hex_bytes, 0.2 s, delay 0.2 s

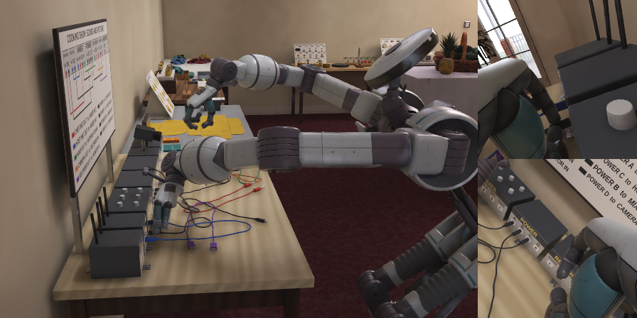R -154 473 1885, 0 100 0, -89 0 -45, 5, tips 24 40 133, 27 77 135, 9 54 92. L -249 668 1359, -20 90 -38, -16 36 92, 0, tips 24 -43 133, 27 -68 136, 9 -56 79. Base. Camera 702, 0 30 95, 100 0 0

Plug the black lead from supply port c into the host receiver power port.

800800800800800800F3D8008008008008008008008008008177FF80F800800800FEB800800800800800800800800800800800800
